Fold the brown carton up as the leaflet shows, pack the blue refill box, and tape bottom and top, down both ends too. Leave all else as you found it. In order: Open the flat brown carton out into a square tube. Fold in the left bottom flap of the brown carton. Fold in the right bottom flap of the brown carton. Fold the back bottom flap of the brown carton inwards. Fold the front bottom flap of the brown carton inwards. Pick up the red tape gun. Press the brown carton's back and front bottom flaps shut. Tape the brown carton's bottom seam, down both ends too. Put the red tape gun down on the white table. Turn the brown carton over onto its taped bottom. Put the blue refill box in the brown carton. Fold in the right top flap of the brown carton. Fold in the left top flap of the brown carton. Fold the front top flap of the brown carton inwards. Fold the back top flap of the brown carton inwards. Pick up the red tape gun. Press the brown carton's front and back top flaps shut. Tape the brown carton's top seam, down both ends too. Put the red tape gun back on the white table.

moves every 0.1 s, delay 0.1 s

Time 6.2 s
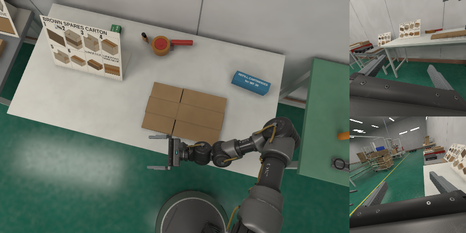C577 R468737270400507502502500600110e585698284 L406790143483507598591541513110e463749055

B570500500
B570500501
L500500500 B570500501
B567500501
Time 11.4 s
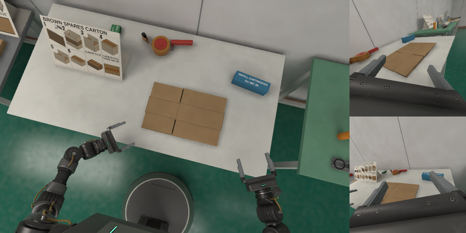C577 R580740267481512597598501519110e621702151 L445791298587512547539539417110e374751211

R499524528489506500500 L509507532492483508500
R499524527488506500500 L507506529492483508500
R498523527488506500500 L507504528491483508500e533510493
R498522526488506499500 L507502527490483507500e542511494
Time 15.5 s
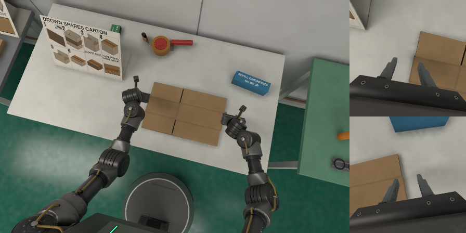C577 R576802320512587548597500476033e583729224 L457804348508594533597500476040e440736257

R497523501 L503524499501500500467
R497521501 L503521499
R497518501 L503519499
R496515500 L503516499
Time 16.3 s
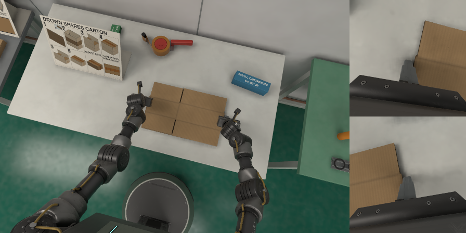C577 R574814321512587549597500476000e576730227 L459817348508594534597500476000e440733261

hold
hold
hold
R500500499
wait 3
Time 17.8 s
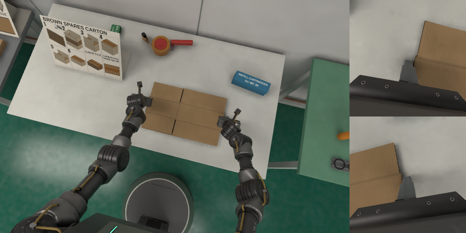C577 R574814320512587548597500476000e576730227 L459817348508594534597500476000e440733261

Le487505500
R499502501 L502502499
R496504501 L505500498
R493505502 L507499498
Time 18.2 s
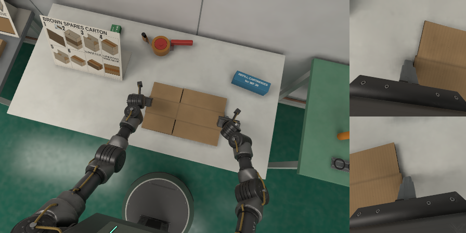C577 R572815321512587548597500476000e575730228 L460817347508594534597500476000e437735260

R492503502
R492500502
R489499503 L500500500
R489497503
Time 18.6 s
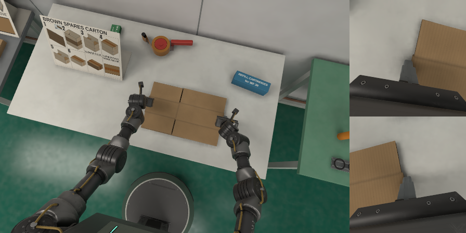C577 R571816321513587548597499475000e574731228 L460817348507594534597501476000e437735260

R490493501 L502499498
R491490499 L504499496
R492487496 L504499493
R491484494 L504499490
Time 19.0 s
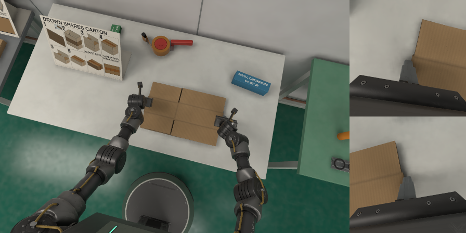C577 R570812320514587548597498475000e576731226 L459817346507594534597501477000e437736258

R490480492e510505486 L503499488
R487477491 L502499487
R485475489 L502499485
R483473489 L502499483499500497500
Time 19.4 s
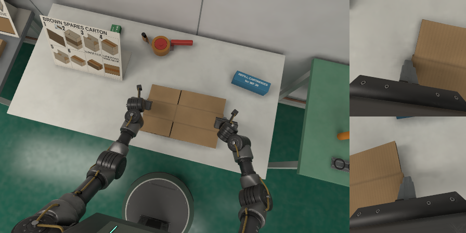C577 R567803315514587548597498475000e581732221 L457817341507594535597502477000e436741252

R480472488 L502499482498501496500
R478475491 L502499483498501493500
R481480494 L502498486498501491500
R484485495 L501499488497500489500
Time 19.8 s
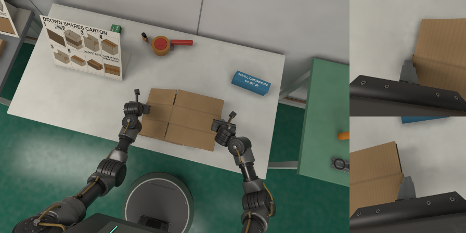C577 R562794312513587548597499476000e582734217 L457817336513593533597494477000e436745244

R484486496 L501498490497501488500e501504490
R484487498 L502499492497501488500e500503494
R484489501 L502499495497501489500e501500499
R483490504 L503499498497501489500e502498504
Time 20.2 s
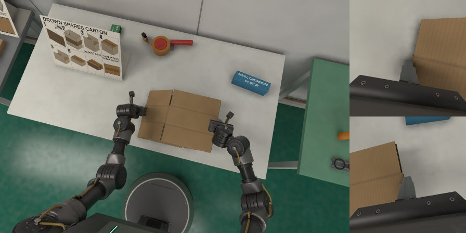C577 R557788311513587548597499476000e581735217 L456817333529591529595477477000e436746242

R483491506 L504498499497501488500
R482492507 L504498500497500488500
R481494508 L504499500497500488500
R480496508 L504500500497501489500
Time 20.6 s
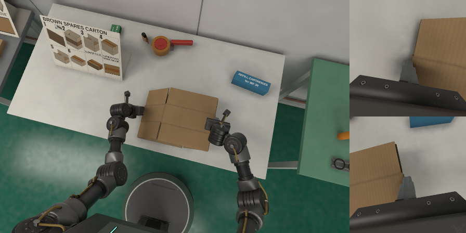C577 R553784312513586549597499476000e577735221 L455816333541587527591464479000e437745245

R479498508 L505500500497501489500e507491514
R478500508 L505500500496501488500e508489515
R478503508 L506500500496501488500e506489516
R482502508 L505500500497501489500e500491515
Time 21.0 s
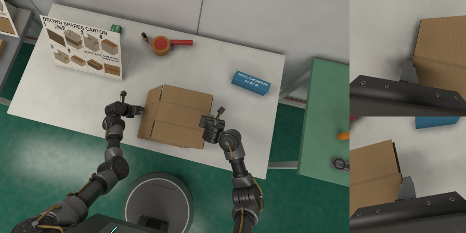C577 R546782315513587548597499476000e572735224 L456816333554581523584450480000e438741250

R483501506 L504499500497501489500e495492515
R479503508 L504500500497501487500
R473506511 L504500500496501485500
R466509513 L505500501496501487500
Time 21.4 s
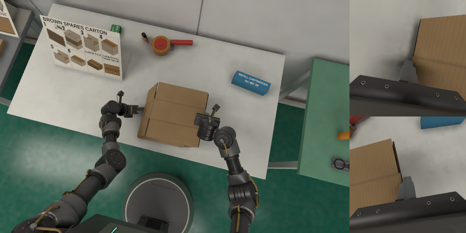C577 R538779317512586549597500476000e567734228 L456816332567572520574436482000e434738257

R463514512 L504500502498500492500
R465514512
R468505511
R476501505
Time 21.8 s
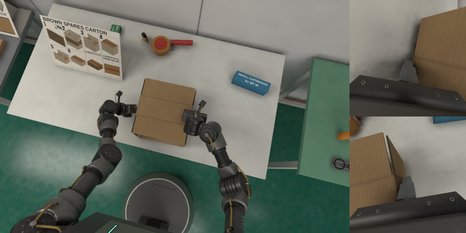C577 R524783322512587548597500476000e559732234 L456816333572567518570430483000e432737259

R487500501 L501500499
R501498499e500503497 L500500500
R513498497e507505492
R520501496 L500500500
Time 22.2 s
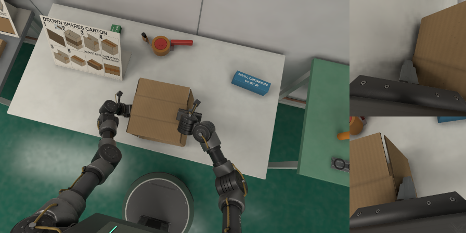C577 R523783322512587548597500476000e558733234 L457816333572567518570430483000e432737259

R519507495 L499500500
R513511496 L498500500
R506511498 L497500500
R502508500
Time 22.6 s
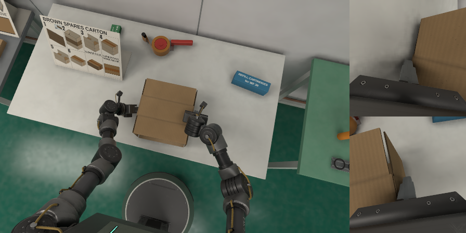C577 R528786321512587548597500476000e562733232 L456816333572567519570430483000e431737259

hold
hold
hold
L492500500505504505500
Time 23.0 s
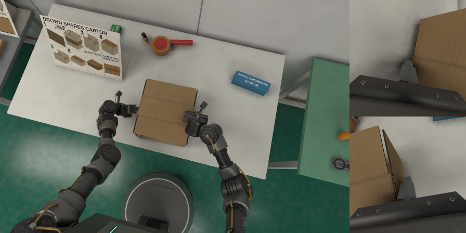C577 R529786321511587548597500477000e562733232 L456816333572567519570430483000e431737259

R500503500 L485500499511508509500
L482499498514510510500
L483498498514511510500
L483497498513511511500
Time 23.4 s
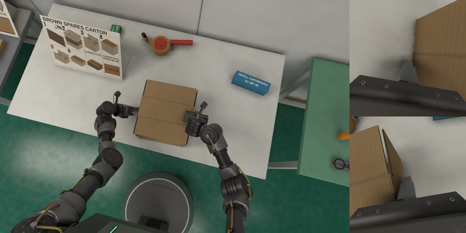C577 R529786321511587547597501477000e562733232 L448815332563574522575448460000e433740254

L484496498513511511500
L485495497513511511500
L485495497513511511500
L486495497512511511500
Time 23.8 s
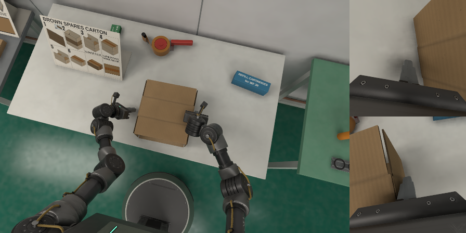C577 R529786321511587547597501477000e562733232 L443813331556579526575467442000e434744248

L486495496512511511500e495509484
L486494495512512512500
L486494495512512512500
L486494495512511511500
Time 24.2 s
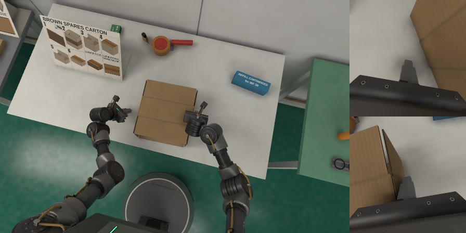C577 R528786320511587547597501477000e562733232 L436810328545583532566493425000e432747241

L486495494512511511500
L486495493512511512500
L486495492512511513500
L486495491511511512500
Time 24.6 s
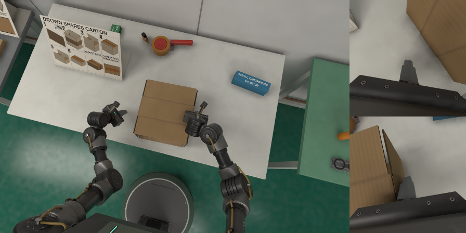C577 R529786321511587547597501477000e562733232 L431808325537584539554514417000e430751232

L486495491511511512500
L486496491511511512500
L486497490512511512500
L487497490512511512500
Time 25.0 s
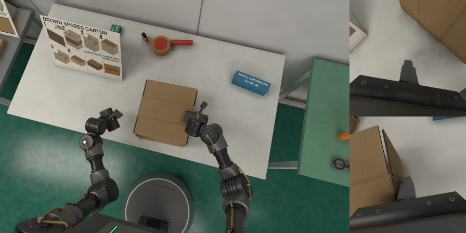C577 R529786321511587547597501477000e562733232 L425806321529583547536536414000e424755222

L488497489511511512500
L489497489511511512500e477506473
L491498489511512512500
L491498488511512513500
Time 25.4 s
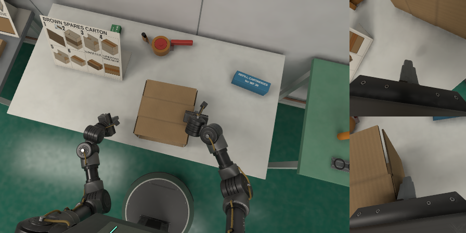C577 R529786321511587547597501477000e562733232 L421805316523580556514554417000e416758211

L493498489510512513500
L494498489510512513500
L495498489510512513500
L496498489510511513500
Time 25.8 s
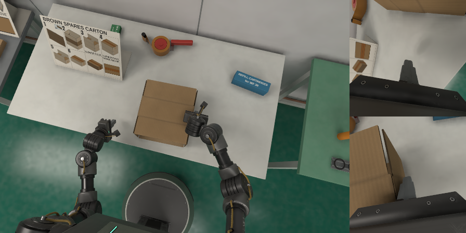C577 R529786321511587547597501477000e562733232 L418804311518575563489566425000e408758200

L497498490509511514500
L497497491509511515500
L498497491509511515540
L499498492508511515540
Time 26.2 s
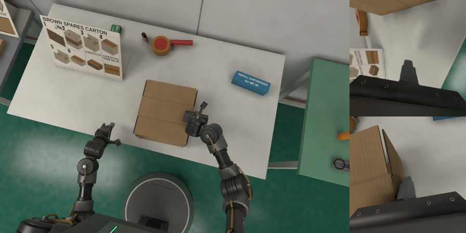C577 R529786321511587547597501477000e562733232 L417803307514570570464569438003e403757192

L500498492507510515540
L500497493507510516540
L500498493507510517529
L501498494507510517500
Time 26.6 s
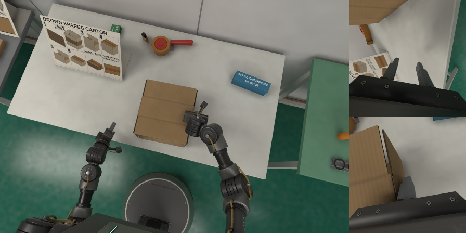C577 R529786321511587547597501476000e562733232 L417802304508565576437562453061e401756187

L501498494506509517500
L501497494505509517500
L502498494505509518500
L502498495505508518500
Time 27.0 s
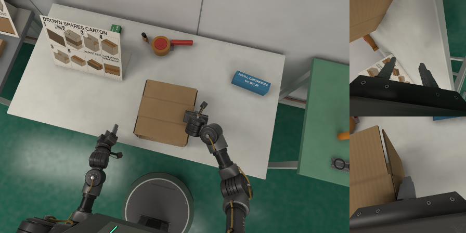C577 R529786321511587547597501476000e562733232 L418801301504561579420549465061e400755183

L502499496504508518500
L502499496503508518500
L503499495503508519500
L503499495503507519500
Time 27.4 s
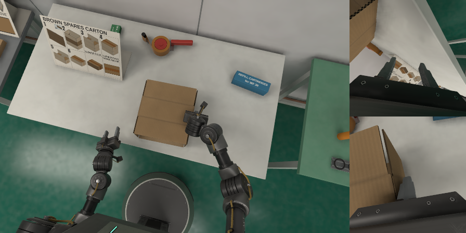C577 R529786321511587547597501476000e562733232 L419800299497557582407528477061e402755181

L503500496502506518500
L502500498501504511500
hold
hold
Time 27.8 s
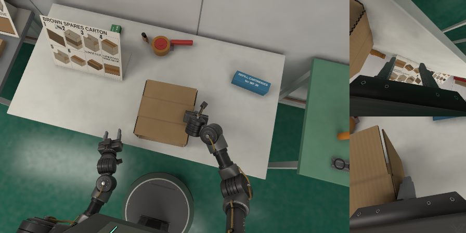C577 R529786320511587547597501476000e562733232 L419800298493555583402512484061e404755180

hold
L501500499501503508500
L502500497502505515500
L503500496502507519500
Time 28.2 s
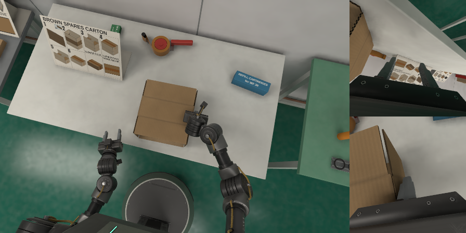C577 R528786321511587547597501476000e562733232 L420800298490553584401502488061e404755180

L504500496501507519500
L503499496501506520500
L503499497501506519500
L503500497501506519500
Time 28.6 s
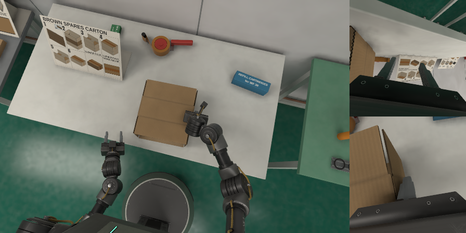C577 R529786321511587547597501476000e562733232 L421799296484548586404471498061e407755180

L503500497501506519500
L504499496502506520500
L503499497502505520500
L504499497501505519500
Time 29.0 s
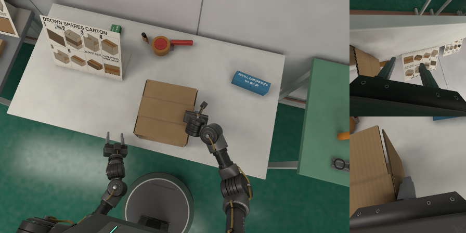C577 R529786320511587547597501476000e562733232 L422799294479542588414449504061e408755180

L503499497501506519500e499501504
L504498497501506519500
L503498497502506520500
L504498497502506519500
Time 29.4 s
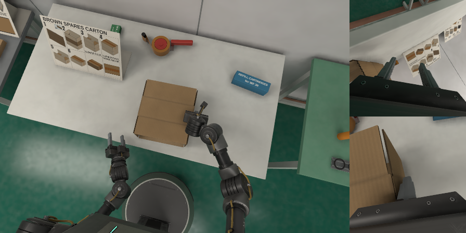C577 R528786321511587547597501476000e562733232 L424798293476533591435425510061e408755181

L504498497502506519500
L505498498502505519500
L505498497502505519500
L505497497503506519500
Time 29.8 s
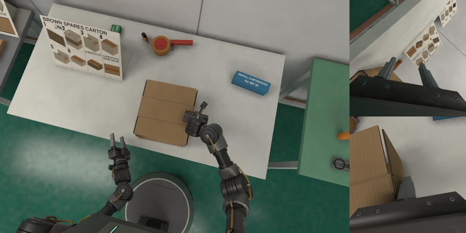C577 R529786321511587547597501476000e562733232 L426797292475525593456411512061e409755182

L506497497503507519500
L506498497503506519500
L506498497503506519500
L507497497503506519500
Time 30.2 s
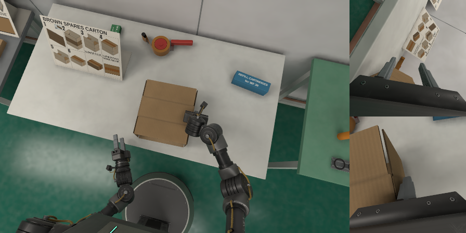C577 R529786320511587547597501476000e562733232 L428796290479514597487402511061e407756183

L507497497503506519500
L508498497503506519500
L508498497503506519500
L508498497503506519500
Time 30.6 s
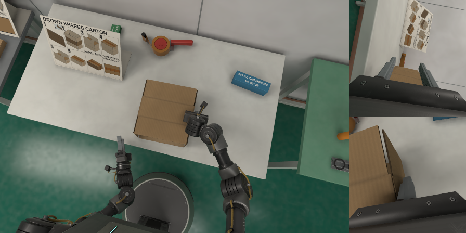C577 R529786320511587547597501476000e562733232 L431795289484506599511401508061e406756185

L508498497503506519500
L508499497503506519500
L509499498503506519500
L509499498503506519500
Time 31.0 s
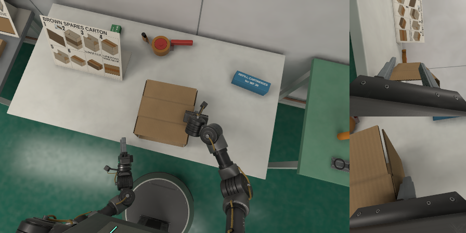C577 R529786320511587547597501477000e562733232 L435794287493498600541409501061e404756187

L509499498503506519500
L509500498503505519500
L509500499503505519500
L509501499503505520500
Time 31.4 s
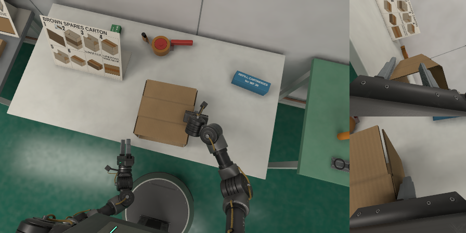C577 R529786320511587547597501477000e562733232 L439794286502493600565424494061e401756189

L508501499503505520500
L508501500503505519500
L508501500503504519500
L508501500504504520500
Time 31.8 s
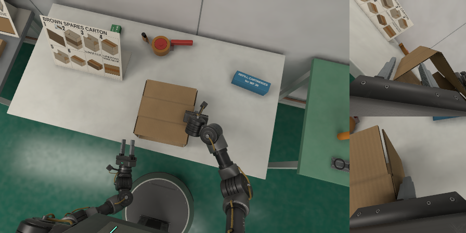C577 R528786321511587547597501477000e562733232 L442794286510491599583445487061e399757193

L508501501504504520500
L507502501504503519500
L507502501504503519500
L507502501504503520500
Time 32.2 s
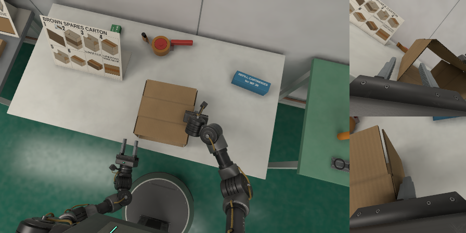C577 R529786321511587547597501477000e562733232 L445795286517489598593468481061e397757196

L506502502504503520500
L506502501504502519500
L505502501504502518500
L503502501503502512500
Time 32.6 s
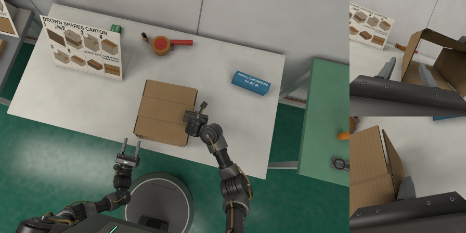C577 R529786321511587547597501477000e562733232 L447796287523489597597496477061e395757200

L501501501
hold
hold
hold
L504499512500499501500
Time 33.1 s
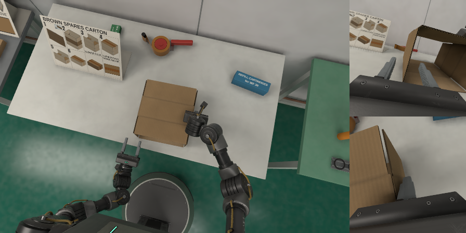C577 R529786320511587547597501476000e562733232 L448796287524489596597500476061e395757201

L508498522500497502500
L509497527500497502500
L508498524500497502460
L506498519500498501460
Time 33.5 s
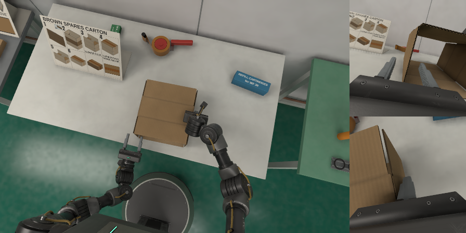C577 R529786321511587547597501477000e562733232 L450795295521489597598503479061e399757206

L504499513500499500460
L501499508500500499460
L500500504500500499460
L499500501499500499500
